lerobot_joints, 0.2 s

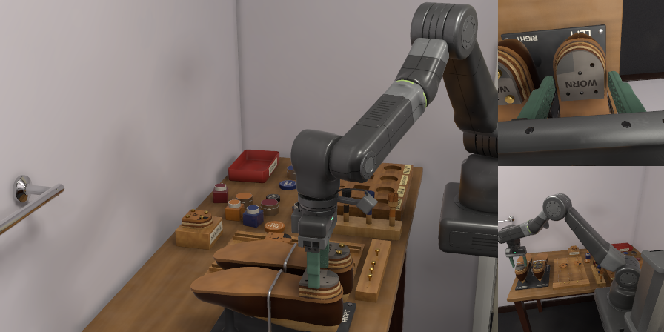R joints -68 55 54 0 72 68, 361 580 171, 0 0 -100, 0 100 0, 65. Torso joints 489. Base. Camera 128 1652 783, 30 -89 -35, -95 -30 -4
{"j1.pos": -68.3, "j2.pos": 54.8, "j3.pos": 53.7, "j4.pos": -0.1, "j5.pos": 71.6, "j6.pos": 68.2, "grip.pos": 59, "t1.pos": 489.2, "forward.pos": 0.0, "left.pos": 0.0, "turn_left.pos": 0.0}

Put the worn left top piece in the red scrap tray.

{"j1.pos": -68.2, "j2.pos": 54.9, "j3.pos": 54.4, "j4.pos": -0.1, "j5.pos": 70.4, "j6.pos": 68.2, "grip.pos": 59, "t1.pos": 489.3, "forward.pos": 0.0, "left.pos": 0.0, "turn_left.pos": 0.0}
